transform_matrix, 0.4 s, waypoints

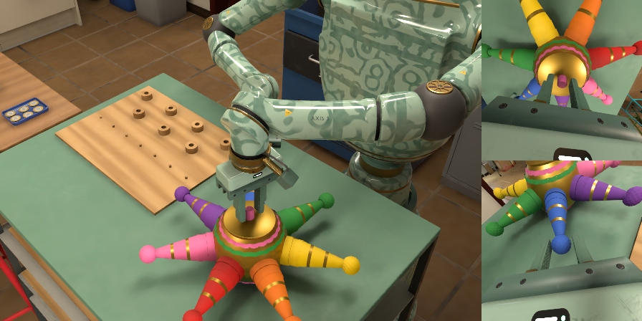R 419 -102 920, 66 54 -53, 63 -77 0, 40. L 571 23 1012, 0 0 -100, 97 -24 0, 30. Base. Camera 1049 469 1700, -54 -53 -65, -69 72 -2
right matrix: 0.404 0.633 0.660 0.419 0.335 -0.774 0.537 -0.102 0.851 0.004 -0.525 0.920; gripper: 0.040
left matrix: 0.237 0.972 0.002 0.571 0.972 -0.237 -0.002 0.023 -0.002 0.003 -1.000 1.012; gripper: 0.030
base: 0.000 0.000 0.000

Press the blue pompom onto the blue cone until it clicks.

right matrix: 0.406 0.633 0.660 0.407 0.335 -0.774 0.536 -0.116 0.850 0.004 -0.526 0.934; gripper: 0.050
left matrix: 0.238 0.971 0.000 0.572 0.971 -0.238 0.000 0.023 0.000 0.000 -1.000 1.041; gripper: 0.085
base: 0.000 0.000 -0.001
